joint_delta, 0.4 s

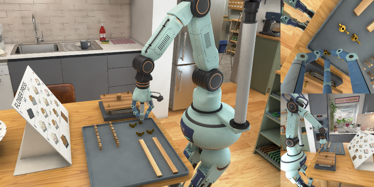R joints -12 7 125 -2 41 2, 352 76 1000, -1 0 -100, 98 19 -1, 24, tips 0 -20 147, 17 10 146, -17 10 147. Torso joints 287. Base. Camera 654 996 1545, -28 -87 -40, -96 29 2

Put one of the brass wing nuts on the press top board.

R516497506502493495501i500500501m500500500 B500500500
